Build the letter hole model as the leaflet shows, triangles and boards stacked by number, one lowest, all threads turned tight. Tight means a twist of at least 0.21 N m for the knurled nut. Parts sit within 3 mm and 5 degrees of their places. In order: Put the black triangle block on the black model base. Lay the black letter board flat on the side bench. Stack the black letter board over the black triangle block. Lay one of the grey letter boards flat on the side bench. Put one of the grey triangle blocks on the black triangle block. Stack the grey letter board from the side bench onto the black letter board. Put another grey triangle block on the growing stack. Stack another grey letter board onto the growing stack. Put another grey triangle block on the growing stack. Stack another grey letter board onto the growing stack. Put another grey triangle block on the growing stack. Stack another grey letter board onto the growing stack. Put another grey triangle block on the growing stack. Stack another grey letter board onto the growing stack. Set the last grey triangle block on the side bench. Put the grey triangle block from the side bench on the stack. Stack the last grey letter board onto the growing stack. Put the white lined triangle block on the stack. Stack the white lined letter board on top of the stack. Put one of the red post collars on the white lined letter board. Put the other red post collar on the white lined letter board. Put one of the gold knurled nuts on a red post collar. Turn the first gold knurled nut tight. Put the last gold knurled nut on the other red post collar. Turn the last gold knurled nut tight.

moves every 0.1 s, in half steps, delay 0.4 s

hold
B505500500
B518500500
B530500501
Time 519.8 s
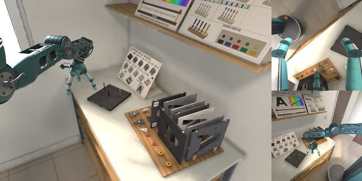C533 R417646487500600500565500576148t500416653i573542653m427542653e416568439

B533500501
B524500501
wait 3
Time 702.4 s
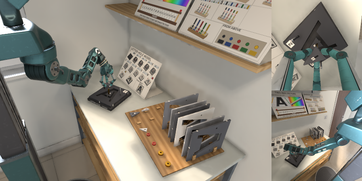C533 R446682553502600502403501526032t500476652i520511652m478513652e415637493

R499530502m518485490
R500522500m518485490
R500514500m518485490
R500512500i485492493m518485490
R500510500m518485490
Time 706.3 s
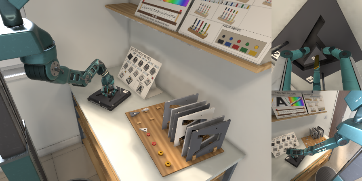C533 R446703554501600501403501525046t500468652i526515652m472516653e415637493

R500442500i495497499
R500446500
R500466500
hold
hold
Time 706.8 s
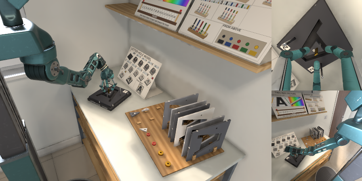C533 R446689553501600501403501525050t500468652i530518653m472516653e415637493

hold
R524494489499504502500t500504501i495497500m505497500
R550488474498510504500
R578482455498516506500t500505500i495497500
R596478443497520507500t500506500i495497500m505497500
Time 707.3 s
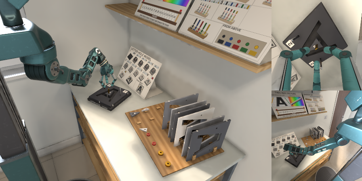C533 R446682554501600501403501525048t500468652i528516653m472516653e415636494

R605476436497522507500t500509497i489494496m510494496
R604472433499522506500t500502500i498499500m502499500
R601470430503520503500t500500501
R598470427504520502500t500498501
R597470426504520502500m499501500
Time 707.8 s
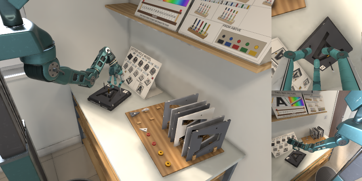C533 R464678543496600499407497537033t500475653i521512653m479512653e424636491

R595468425506520501500
R594466422507520499500
R591466419508520497500
R587464417509518493500
R585464417508518491500
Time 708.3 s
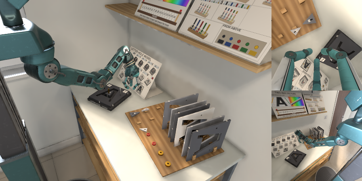C533 R491670525493600504416492554030t500477652i520511653m480512652e442634484

R583462416508516491500
R582462413509516489500
R579462410510516487500
R576464408511516485500
R572466407509516484500
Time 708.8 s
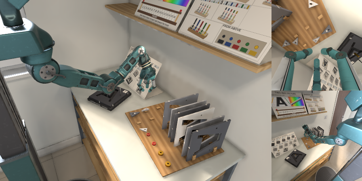C533 R518659501500599514427491568030t500477652i520511653m480512652e459632470

R567472403509516484500
R564478399507514483500
R562486396507514483500
R559492392505516483500
R554494388505516483500
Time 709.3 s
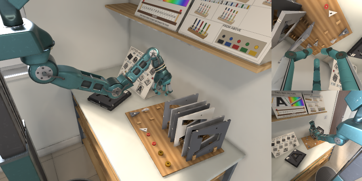C533 R537651479514597521436493576030t500477652i520511653m480512652e467630459

R550496387505516483500
R548496386506516481500
R547498385507516479500
R541498387507516479500
R531502400504514480500
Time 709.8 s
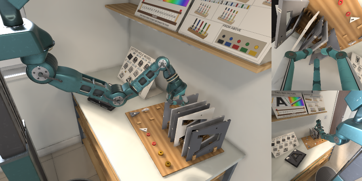C533 R554647450532592524446496584030t500477652i520511653m480512652e472630442

R521506415502510486500
R511508437502508490500
R507508457503506493500
R503506477502504496500
hold
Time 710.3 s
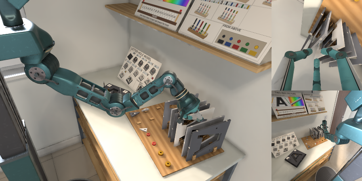C533 R566647419551583523459500591030t500477652i520511653m480512652e472633424

hold
hold
hold
R508528506
R515554511498502499500
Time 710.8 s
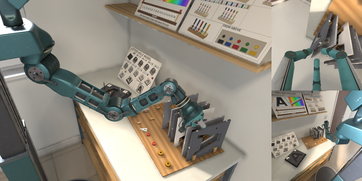C533 R567648413554581523461500592030t500477652i520511653m480512652e471634421

R513556510
R508540508
R503528503500500500500
R502520501
R502518501
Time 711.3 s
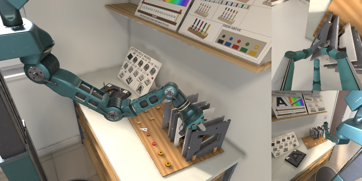C533 R569656414555581522462501593030t500477652i520511653m480512652e471635422

R502516501
R501510503
hold
Ri500500499
hold
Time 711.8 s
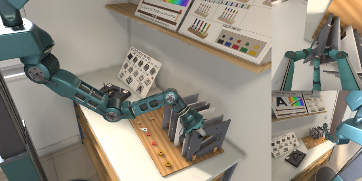C533 R570663415554581522462500593030t500477652i520511653m480512652e469637422

hold
hold
Ri501501501
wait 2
Rt500505500i496498500m503498500
hold
Rt500505500i496498500
Rt500505500i496498500m503498500
Rt500505500i496498500m503498500
Rt500505500i496498500m503498500
Rt500505500i496497500m503498500
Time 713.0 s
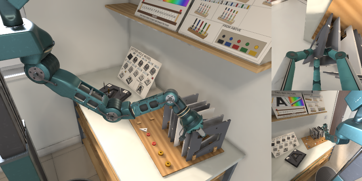C533 R570663415554581522462500592023t500481652i517510652m482510652e469637422

Rt500500499i499500500m504498501
Rt500499499m504498500
Rm505497500
Rm506497499
hold
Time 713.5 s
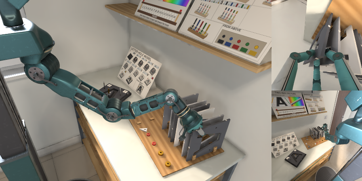C533 R570663415555581522462500593014t500486653i513508653m485508652e469637422

Rm506497499
Rm506497500
Rt500507497i492495496m508495495
Rt500520490i477486484m523487482
Rt500531480i466480470m534480466
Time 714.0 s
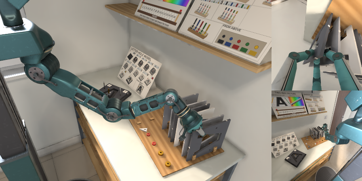C533 R570663415555581522462501593012t500484653i513507653m490506653e469637422

Rt500534477i467481468m535480463
Rm535480464
Rt500533477
Rm535480463
hold
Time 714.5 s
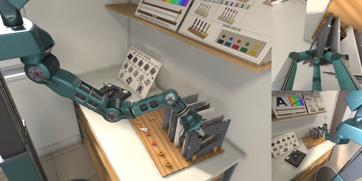C533 R570663415554581522462501593002t500485652i506503649m495503651e469637422

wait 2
R499490502
R499476502
R500454500
R498442499
R498456499
hold
R500498500
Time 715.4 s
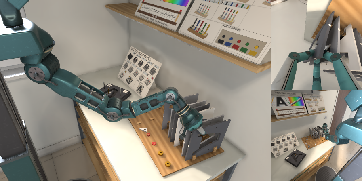C533 R570660415554581522462500593002t500485652i505503649m495503651e470636423

hold
hold
R500498500
hold
R501498498
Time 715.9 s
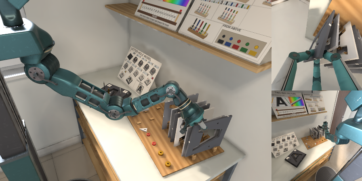C533 R570653415554581522462500593002t500485652i505503649m495503651e472634422

hold
hold
hold
R497474501
R495450496499500502500
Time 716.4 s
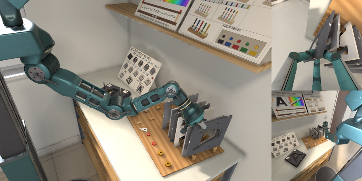C533 R570653415554581522462500593002t500485652i505503649m495503651e472633422

R482438477490502518500
R466436457481504535500
R460418451484508539500
R462404456494512534500
R470390468505514524500
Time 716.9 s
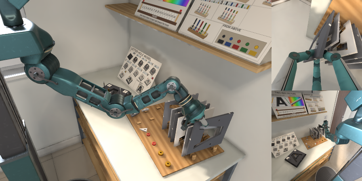C533 R568645413550584519463501593002t500485652i505503649m495503651e475628422

R477384477514516513500
R484382482522522505500
R488384488529524499500
R496400516538520497500
R506424548548514494500
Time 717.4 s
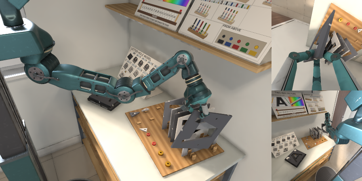C533 R560622403528595512471496596002t500485652i505503649m495503651e484607419

R514470580554506497500
R519512599556500502500
R516540607557500504500
R511550607559502505500
R505560602557504509500
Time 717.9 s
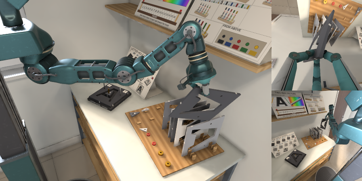C533 R559597409533586539487463592002t500485652i505503649m495503651e486582412

R497566599552506511500
R487572597545504511500
R476574596541500511500
R464568595538498507500
R452560593534494506500
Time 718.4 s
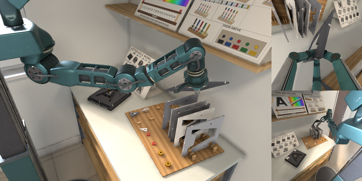C533 R561610440529555578495419559001t500485652i505503649m495503651e486595414

R438556585533492505500
R429554581533490505500
R423550578529488504500
R422542578525486502500
R416538575524486499500
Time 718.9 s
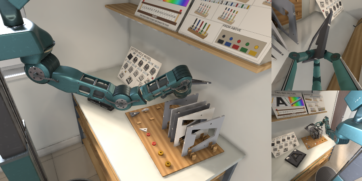C533 R552625463524532592501405532001t500485652i505503649m495503651e480617420

R413536572521486496500
R412536569517488492500
R410540568512490488500
R410548564506490485500
R412554558502488486500
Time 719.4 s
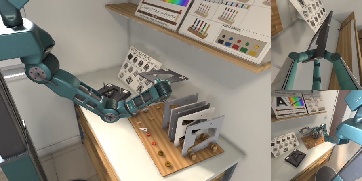C533 R530637484514509599501400509001t500485652i505503649m495503651e465642427

R414558555501486487500
R415562553501484492500
R415562551501484498500
R414562550502484501500
R411558551504484506500
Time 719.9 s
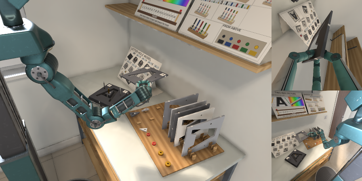C533 R506649501504502600490401502001t500485652i505503649m495503651e445658433

R408554552505484509500
R408550554507484509500
R408546552506484511500
R417540543504484510500
R430536531502488510500
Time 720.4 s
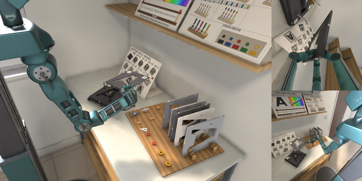C533 R479667517488500599491400498001t500485652i505503649m495503651e425667436

R448528519501490507500
R464522513500494504500
R482510506501496503500
R493504501
hold
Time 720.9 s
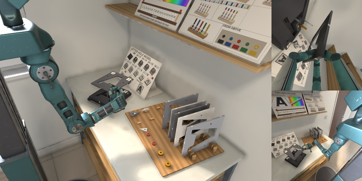C533 R459677526477495597500400495001t500485652i505503649m495503651e417669435

hold
R503510499496496498500
R503518499493492497500
R503514499
R500504500500496500500
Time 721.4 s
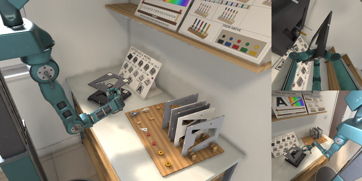C533 R456679528474495596501400495001t500485652i505503649m495503651e415669435

hold
hold
R500502500499502502500
R500508500
R500512500
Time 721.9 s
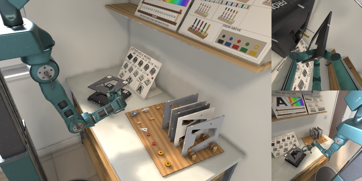C533 R456682527470499595500400499001t500485652i505503649m495503651e417668436

R500514500
R500514500
R498514499
R499514497
R501514498
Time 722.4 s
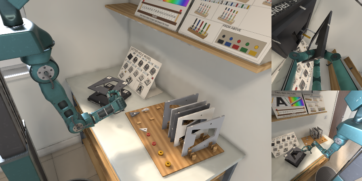C533 R456684527471499596501400499001t500485652i505503649m495503651e417668436

hold
hold
hold
R498512499
R500526500
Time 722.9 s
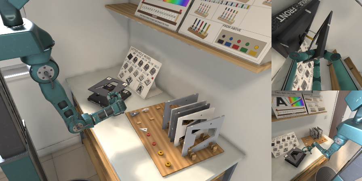C533 R456688527471499596501400499001t500485652i505503649m495503651e417668436

R500532500
R501530498
R501518498
hold
hold
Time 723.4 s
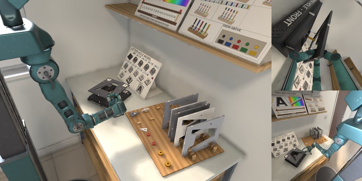C533 R456692527470499596501400499001t500485652i505503649m495503651e418668437

Rt500513494i485491490m521488483
Rt500498502i509505504m491505500
R498500499t500497502
R498502499500500500500m490506500
Rt500501499i508504502m487507502
Rt500502498i503502501m494504502
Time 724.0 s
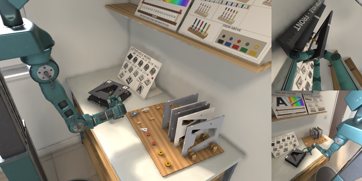C533 R456694527470499596501400499003t500484652i506503649m495503651e418668437

Rt500503497i501500500m500500501
Ri498499499
Rm504498500
Rt500499500
Rt500499502
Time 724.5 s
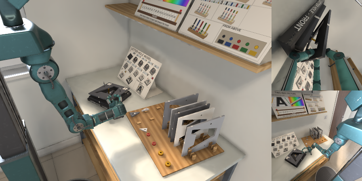C533 R456695527470499596500400499021t500484653i516509653m481511652e418668437

Rt500498503
R499500502498500499500t500497503
R499502502488500497500t500497502
R499504502476500494500t500499501
R499506502473500493500t500500499
R498504504473500493500t500502497
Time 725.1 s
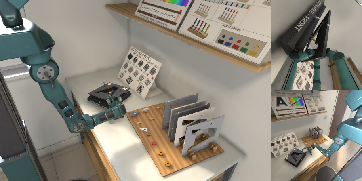C533 R456695527470499596500400499017t500484653i514508652m485509653e418668437

R498504504471500492500t500504495
R500504504471502492500t500504495
R500504504473502493500
R499504502475500494500t500502499
R503502493483500495500t500502502m501499500
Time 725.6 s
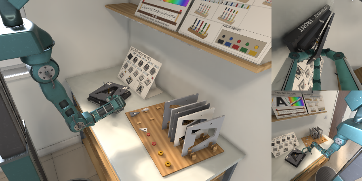C533 R455696528471522593494402521017t500483652i514508652m485509653e418668438

R505500483493500497500t500503504
R506498476496500498500t500505504i499499501m502499500
R508498477496500498500t500504503m502499500
R507498479490500498500t500503500
R504498484484500496500
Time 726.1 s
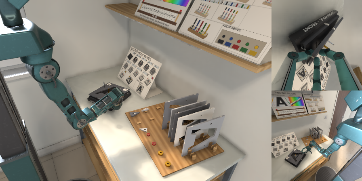C533 R456698526474543587489410541017t500484653i514508652m485509653e419667441

R503498493479500493500
R502496496476500494500t500498495i499500498m499501499
R504492486484498496500t500489497i500500499
R507486473t500496496
R511484463498500499500t500501499
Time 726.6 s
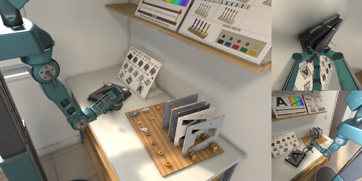C533 R457698522476551582486414549014t500486656i514508653m487508653e419667441

R509484463t500505500
R506490476t500503501
Rt500501501m499500500
hold
hold
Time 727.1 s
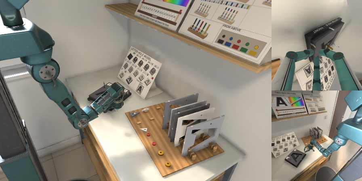C533 R459695516477560577483420557017t500482651i513508652m485508652e421667442

hold
hold
R515502500493494491500t500494500i506503500m496502500
R531504498486486481500t500488500i511506500m491505500
R536504498483482478500t500486500i512507500m489506500
R535504495481484479500
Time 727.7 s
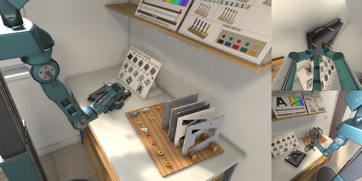C533 R460694514477560577483420557016t500484652i513508652m485509652e421667441

R535502493481484479500
R534500493481484479500
R534500493478484480500
R534498491477484482500
R533498490477484482500
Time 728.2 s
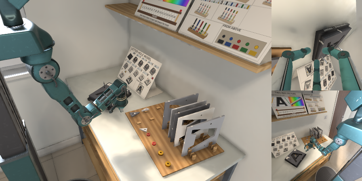C533 R468696513479573565463432564043t500469652i525515652m474515652e426664447

R531498489477486482500
R531496487477486484500
R530496486476484485500
R528496486474484485500
R529496484473486486500
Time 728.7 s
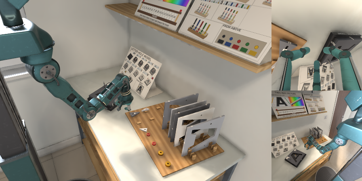C533 R476696510484586548444451567045t500469652i526515652m473515652e430661452

R524496484476488490500
R521496487478490491500
R516496487480490491500
R516494487480490491500
R517492485480490491500
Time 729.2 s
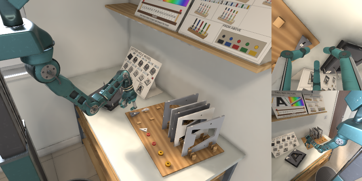C533 R485695505492597523429478567045t500469652i526515652m473515652e434657459

R516492487482490492500
R509496493486494496500
R503498497
hold
hold
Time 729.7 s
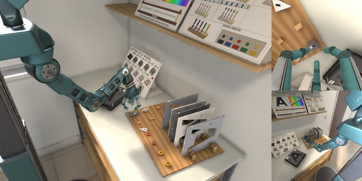C533 R490694501499600504421496562045t500469652i526515652m473515652e435655463

hold
hold
R500502500
hold
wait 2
R500518500501500498500
